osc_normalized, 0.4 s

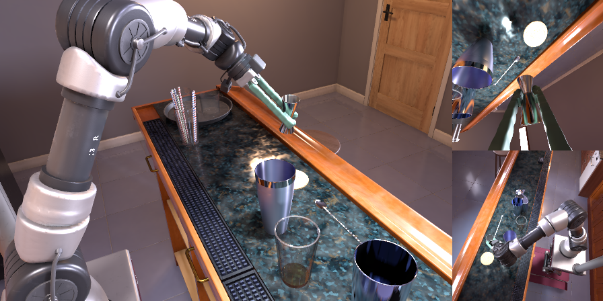R 613 169 247, 54 -40 -74, 64 77 5, 21. Camera 199 -488 627, 30 80 -52, 92 -39 -7

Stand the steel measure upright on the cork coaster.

[0.232, 0.256, -0.476, -0.164, -0.087, -0.006, 1.00]
